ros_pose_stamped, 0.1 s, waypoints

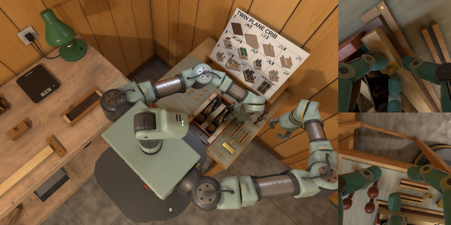R 560 -312 146, 0 0 -100, -96 26 0, 39, tips 0 -28 146, 24 14 147, -24 14 146. L 499 -109 56, -2 16 -99, -1 -99 -16, 24, tips 0 20 147, 18 -10 146, -18 -10 147. Base. Camera -53 -159 1153, 28 27 -92, 70 -72 0
right_pose: {position: {x: 0.5595, y: -0.3123, z: 0.1462}, orientation: {x: -0.607, y: 0.795, z: 0.003, w: 0.000}}
right_gripper: {position: 0.0393}
right_thumb: {thumb_x: 0.0000, thumb_y: -0.0277, thumb_z: 0.1463}
right_index: {index_x: 0.0236, index_y: 0.0137, index_z: 0.1466}
right_middle: {middle_x: -0.0242, middle_y: 0.0139, middle_z: 0.1465}
left_pose: {position: {x: 0.4990, y: -0.1092, z: 0.0562}, orientation: {x: -0.997, y: 0.003, z: 0.012, w: 0.079}}
left_gripper: {position: 0.0242}
left_thumb: {thumb_x: 0.0000, thumb_y: 0.0196, thumb_z: 0.1466}
left_index: {index_x: 0.0176, index_y: -0.0100, index_z: 0.1464}
left_middle: {middle_x: -0.0178, middle_y: -0.0102, middle_z: 0.1466}
base: {forward: 0.0000, left: 0.0000, turn_left: 0.000}

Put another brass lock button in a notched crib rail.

right_pose: {position: {x: 0.5594, y: -0.3125, z: 0.1461}, orientation: {x: -0.603, y: 0.797, z: 0.003, w: 0.000}}
right_gripper: {position: 0.0388}
right_thumb: {thumb_x: 0.0000, thumb_y: -0.0279, thumb_z: 0.1463}
right_index: {index_x: 0.0240, index_y: 0.0137, index_z: 0.1467}
right_middle: {middle_x: -0.0238, middle_y: 0.0137, middle_z: 0.1468}
left_pose: {position: {x: 0.4985, y: -0.1098, z: 0.0596}, orientation: {x: -0.997, y: 0.003, z: 0.012, w: 0.079}}
left_gripper: {position: 0.0247}
left_thumb: {thumb_x: 0.0000, thumb_y: 0.0204, thumb_z: 0.1468}
left_index: {index_x: 0.0173, index_y: -0.0100, index_z: 0.1463}
left_middle: {middle_x: -0.0176, middle_y: -0.0105, middle_z: 0.1465}
base: {forward: 0.0005, left: -0.0002, turn_left: -0.001}
